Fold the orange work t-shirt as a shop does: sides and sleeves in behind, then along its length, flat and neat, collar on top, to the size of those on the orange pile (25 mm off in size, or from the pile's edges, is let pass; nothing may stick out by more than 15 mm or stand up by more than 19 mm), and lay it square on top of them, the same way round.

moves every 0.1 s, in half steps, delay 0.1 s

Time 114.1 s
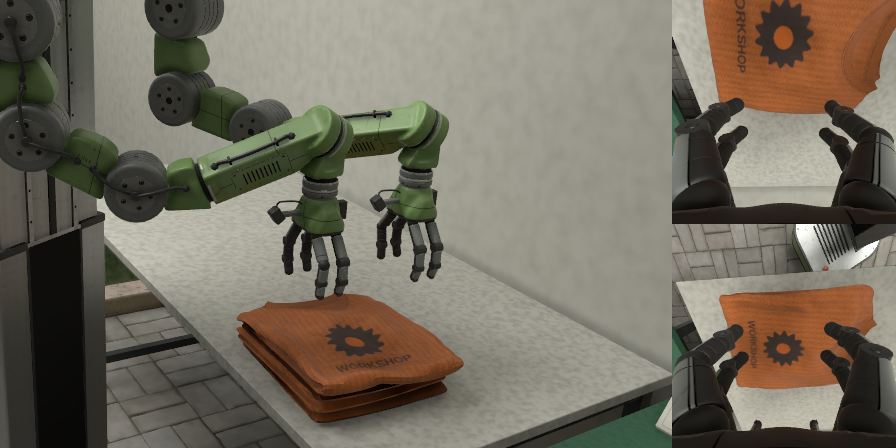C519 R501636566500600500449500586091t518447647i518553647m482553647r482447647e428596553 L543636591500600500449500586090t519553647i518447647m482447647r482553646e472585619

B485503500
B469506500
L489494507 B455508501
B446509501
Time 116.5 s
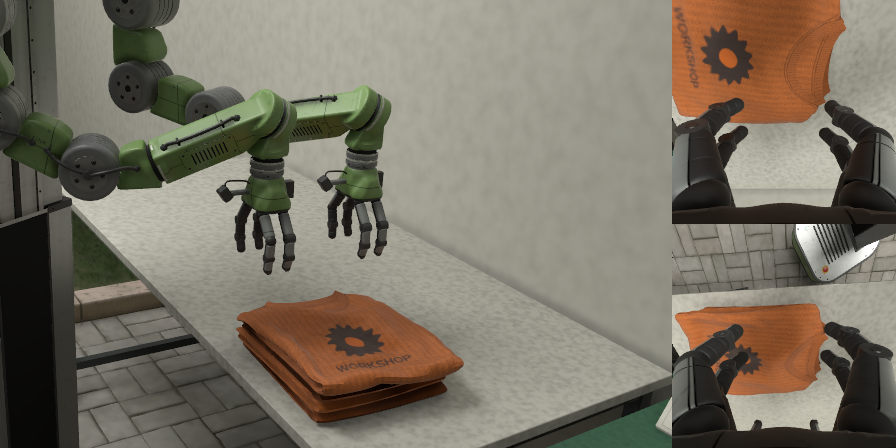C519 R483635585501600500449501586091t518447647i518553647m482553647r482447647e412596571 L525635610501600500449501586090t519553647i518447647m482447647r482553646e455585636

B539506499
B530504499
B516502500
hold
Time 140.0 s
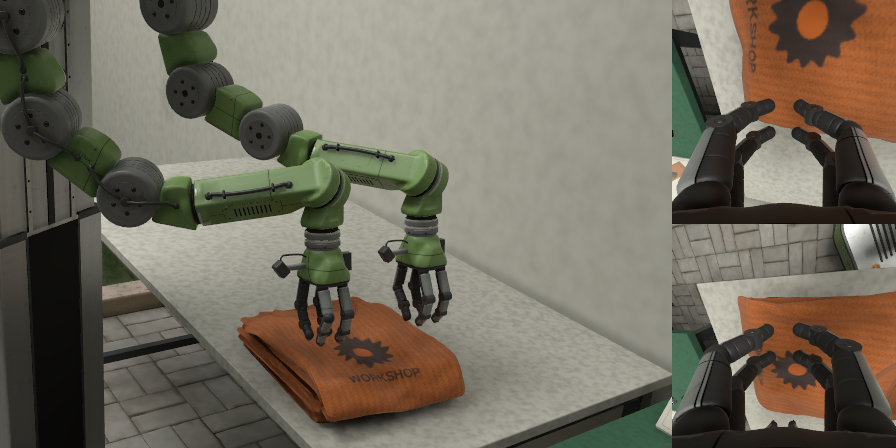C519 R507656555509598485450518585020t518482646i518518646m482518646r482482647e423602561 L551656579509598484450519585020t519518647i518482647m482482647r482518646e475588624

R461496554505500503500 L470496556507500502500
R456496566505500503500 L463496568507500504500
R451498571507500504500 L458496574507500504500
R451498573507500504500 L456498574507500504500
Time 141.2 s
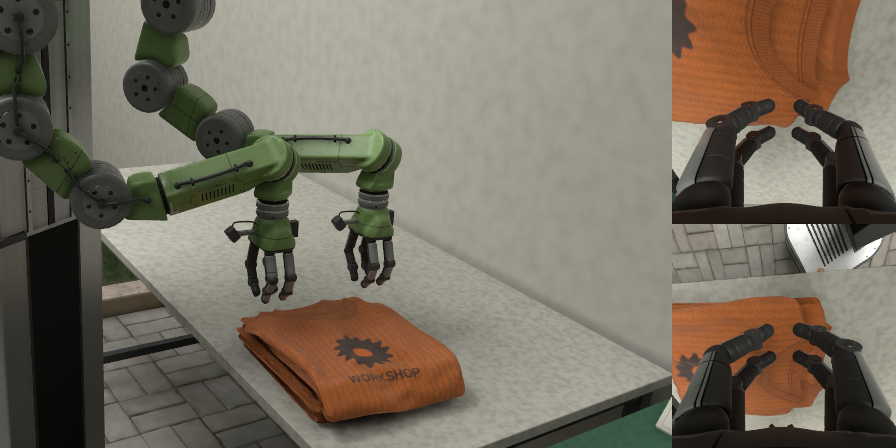C519 R479658598501600498450503586020t518482646i518518646m482518646r482482647e408607570 L527658623501600498449503586020t519518647i518482647m482482647r482518646e450596642

R479508529 L481508530
R486504516502500501500 L488506516502500501500
L493500506
R496500501
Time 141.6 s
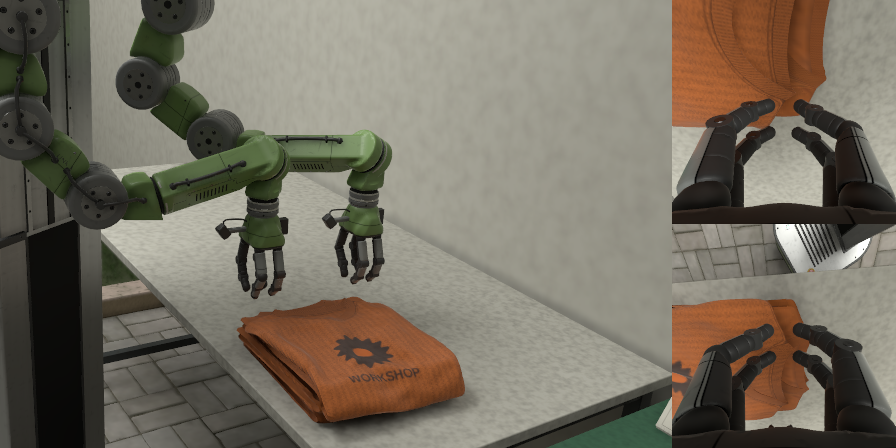C519 R476659604500600499450501586020t518482646i518518646m482518646r482482647e407608571 L524659629500600499449501586020t519518647i518482647m482482647r482518646e448597643

hold
hold
hold
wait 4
R499498496504500499500t500494500i500507500m500506500r500494500 L499498496503500503500t500506500i500495500m500494500r500506500
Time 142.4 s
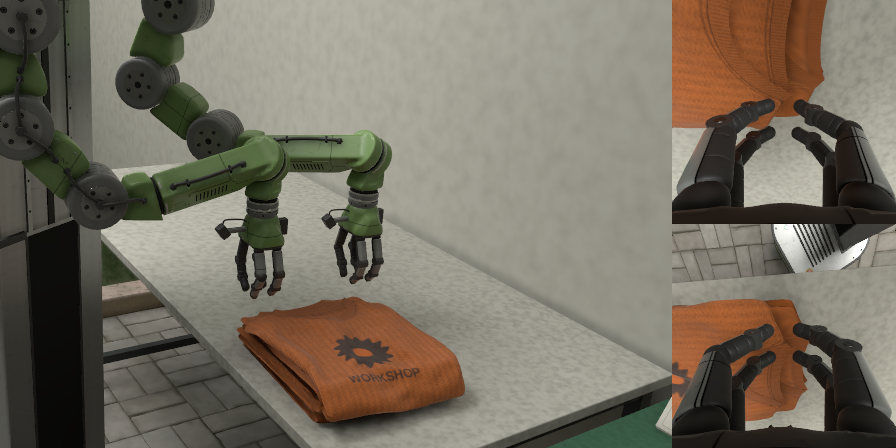C519 R476659604500600500450500586020t518482646i518518646m482518646r482482647e407608571 L524659629500600500449500586020t519518647i518482647m482482647r482518646e448597643

R502498493508500500500t500488500i500512500m500512500r500488500 L500498494504500507500t500511500i500489500m500489500r500511500
R505500486516498498500 L505500486506500513500t500511500i500489500m500489500r500512500
R510502483522498496500 L507504481507502519500m500492500r500508500
R509508481524498498500 L509506479510502522500i500496500
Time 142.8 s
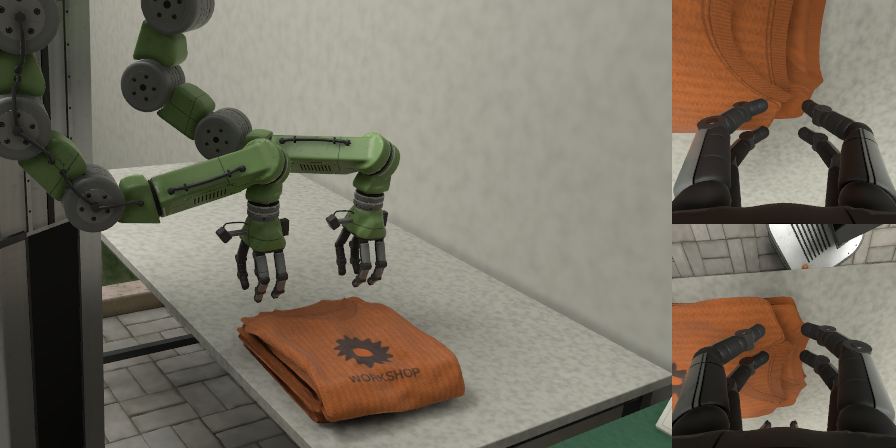C519 R477660602501599510449492586042t518470646i518529647m482529647r482471647e405609568 L525660627491600504450492586041t519529647i518472647m482472647r482529647e455594641

R511510480524498498500 L509510479510502522500
R507514481522498498500 L507512481509502518500
R505516486518498497500 L504514484506502515500
R502520491512500499500 L501518489505500511500
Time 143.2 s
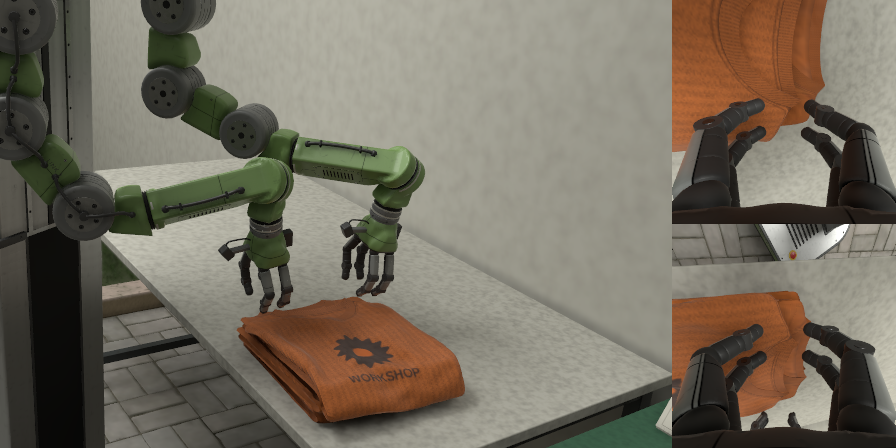C519 R480663599502597526447479583044t518470646i518530647m482530647r482470647e404611564 L526663623477597510453479586043t519530647i518470647m482470647r482530647e467590636

R500524494508500500500 L502522493504500507500
R499522496 L499522496
R499518498 L499518498
R498512499 L498512499
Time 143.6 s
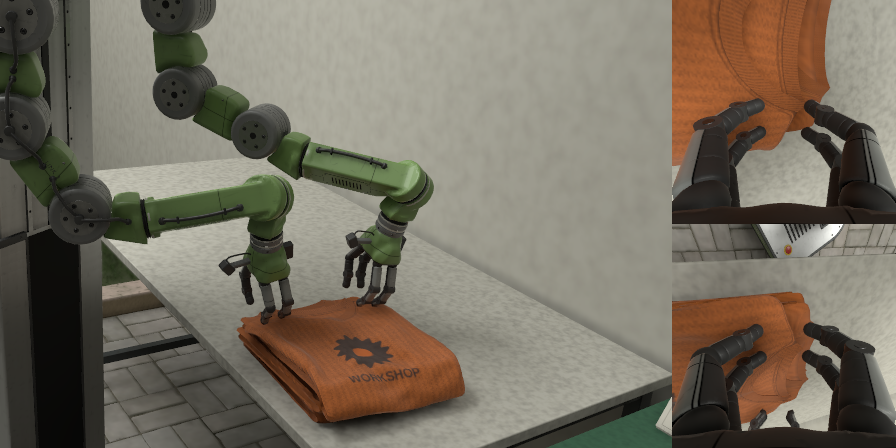C519 R480667598502596529447476582044t518470646i518530647m482530647r482470647e403612564 L527668622473596512454476586044t519530647i518470647m482470647r482530647e471591635

R496508499 L498506499
R497506497t500500501 L497502497
R499502496 L499500496
R502500493 L502498491
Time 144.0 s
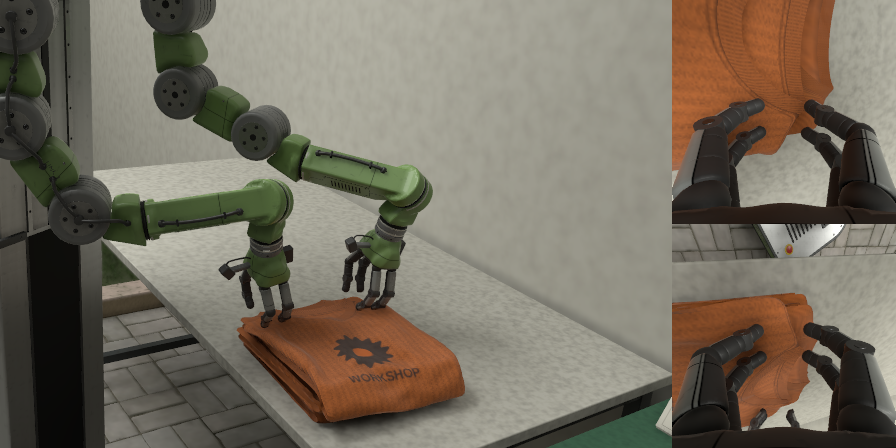C519 R480668598502596529447477582043t518471646i518530647m482530647r482470647e403612563 L527669622474596512454476586044t519530647i518470647m482470647r482530647e471591634

R503500489 L505498488
R504500484 L508498483
R508500483 L509498481
R508500483t500497500 L507498481
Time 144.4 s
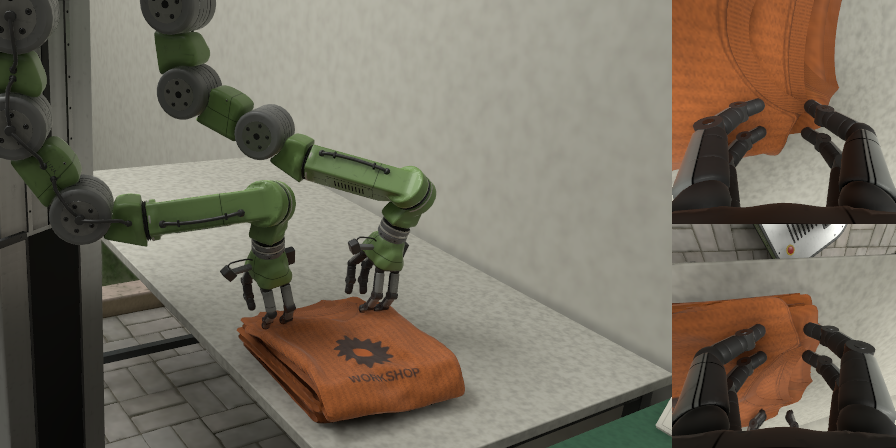C519 R481668596502596529447476582042t518472647i518530647m482530647r482470647e404611563 L529669619473596512454476586044t519530647i518470647m482471647r482530647e473590633

R508500483 L507498481m500499500
R507500481t501496501 L507498481
R508500483t501495501 L509498481m500498500
R507500486 L508498483
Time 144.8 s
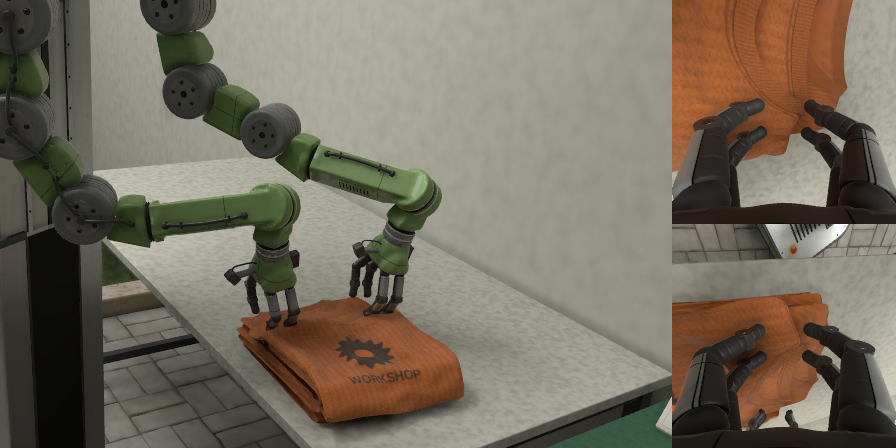C519 R484668592502596529447476582042t519472646i518530647m482530647r482470647e406611562 L531669615474596512454476586044t519530647i518470647m482472646r482530647e477588631

R505500486 L507498486m500497500
R501500489t500495501 L503498489
R500500494 L502498491
Lm500497501
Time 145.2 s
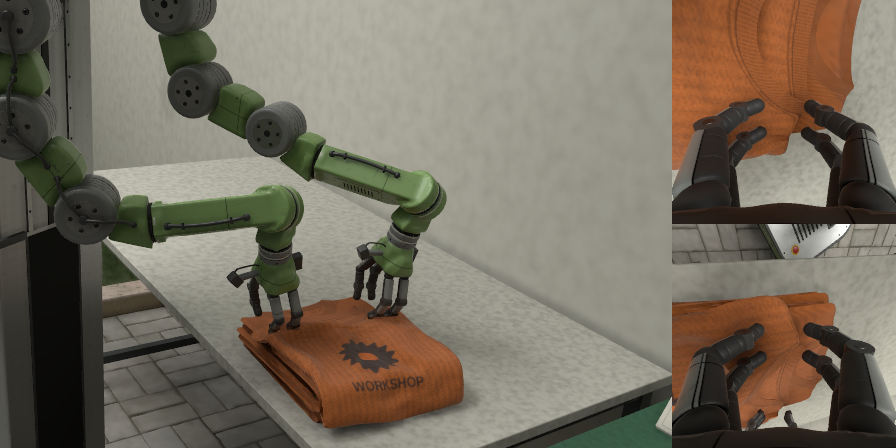C519 R485668590502596529447476582043t519471647i518530647m482530647r482470647e407611562 L532668613474596512454476586044t519530647i518470647m482471646r482530647e479587629

Rt499495501 Lm500497501
hold
Lm500497501
hold
hold
L498500499m500497500
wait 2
R498496499t500492500i500503500m500503500r500497500
R498490499t500486500i500508500m500508500r500492500
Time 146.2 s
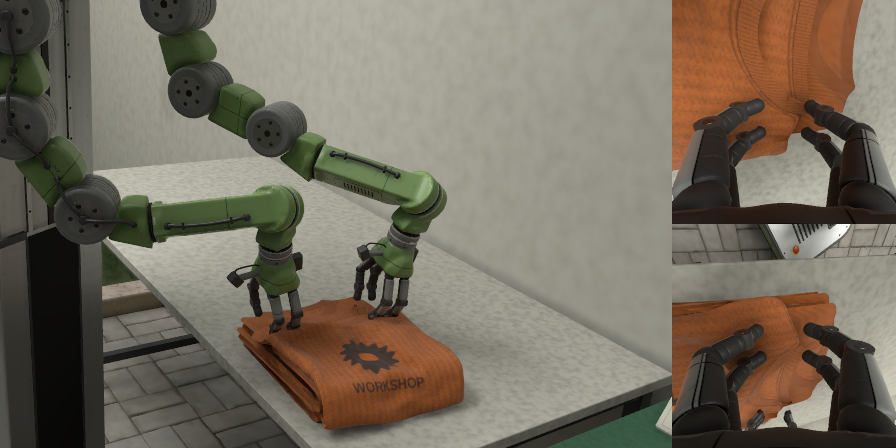C519 R485668590502596529448477582045t518469647i518530647m482530647r482470647e407611562 L532669612474596512454476586044t519530647i518470647m482470646r482530647e479587629

R498480499499500498500t501479499i500514500m500513500r500486500
R496472499497500497500t501475498i500517500m500517500r500483500 Lm500496501
R491474496494500493500t501473497i500519500m500519500r500481500 L496498499
R485480490490502492500t500486499i500517500m500517500r500483500
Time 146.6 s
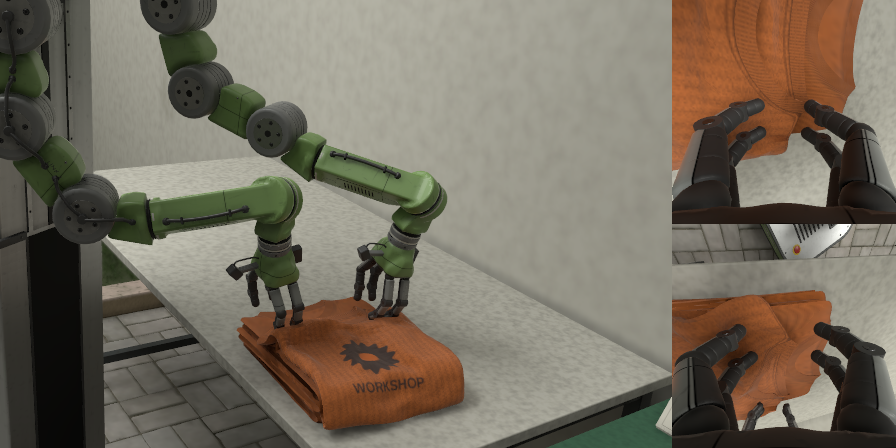C519 R484664589505596527447480582089t519442645i518547647m482547647r482453647e405611562 L532669612474596512454476586044t519530647i518470647m482470647r482530647e478587629

R473486478489504489500t500495501i500511500
R464490468488504485500t499502502
R458494460485504483500t500505502
R461496457485504481500
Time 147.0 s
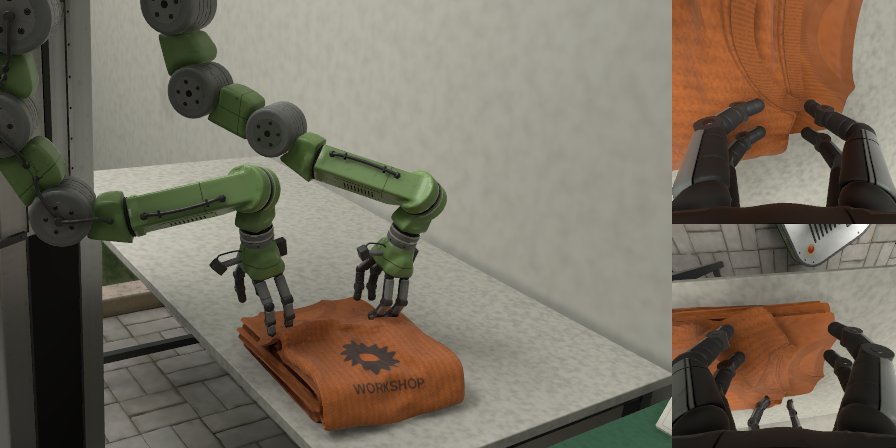C519 R478661583515597517448493585103t518438647i518558647m482558647r482442647e393612561 L532669612474596512454477586044t519530647i518470647m482470647r482530647e478587629

R466504458485506481500t500504500
R470512458487506481500
R474522459487506481500
R479530462487506481500
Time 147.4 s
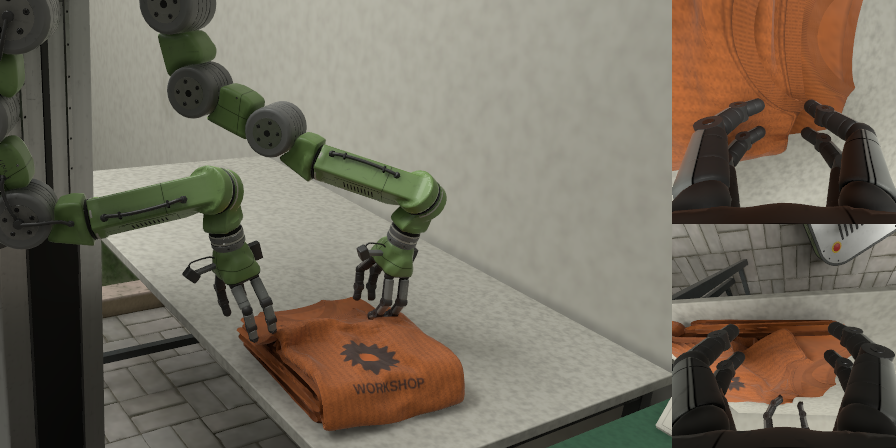C519 R472664574529596506452509587100t519442647i518558647m482558647r482442647e379614558 L532668612474596512454476586044t519530647i518470647m482470647r482530647e478587629

R483536469489506482500 Lm500497500
R487538476490504486500
R491542484493504489500 Lm500498500
R495542491494504491500
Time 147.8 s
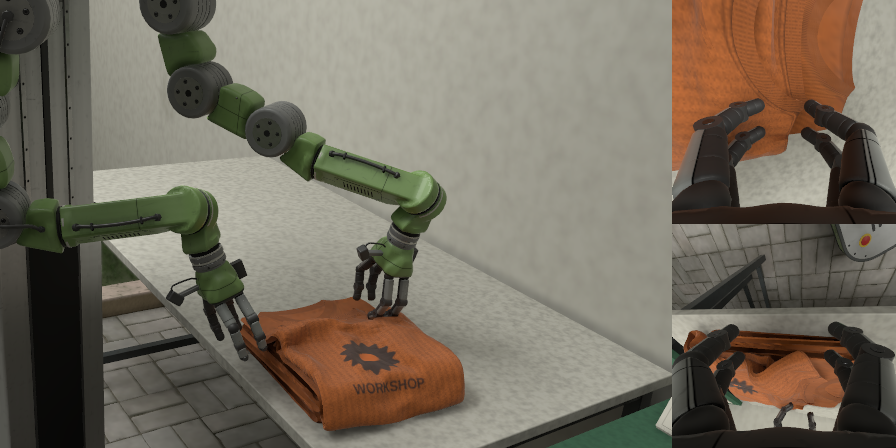C519 R471670569538593499456519588100t518442647i518558647m482558647r482442647e371614557 L532668612474596512454476586044t519530647i518470647m482469647r482530647e479587629

R496536495
R499530496497502497500
R499522498
R498512499
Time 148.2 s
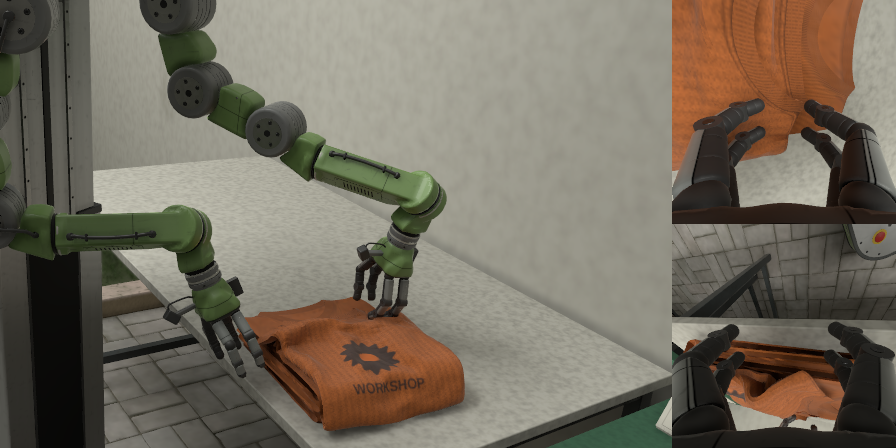C519 R470679567541591496458523588100t518442647i518558647m482558647r482442647e369615557 L532669612474596512454476586044t519530647i518470647m482470646r482530647e478587629

R498504501
hold
R498500501
hold
Rt500502500i500498500m500498500r500502500
R498496501t500508500i500493500m500492500r500508500 Lm500499501
